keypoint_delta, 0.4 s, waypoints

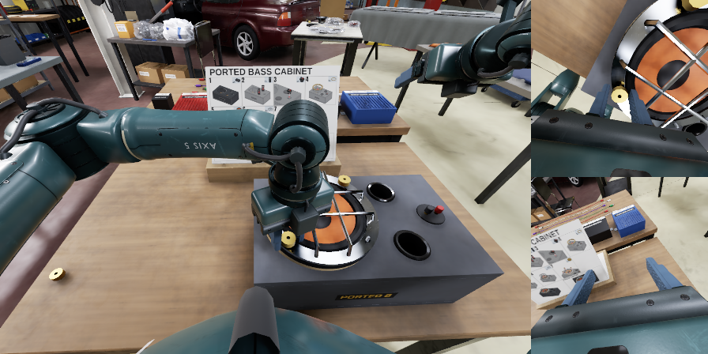R 328 159 455, 9 56 82, 99 2 -13, 90. L 39 337 207, 1 100 -1, 92 0 39, 34. Base. Head -2 43. Camera 536, 0 68 74, 100 0 0

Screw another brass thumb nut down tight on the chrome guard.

R500500500 L500500499481501525518501478 B500500500
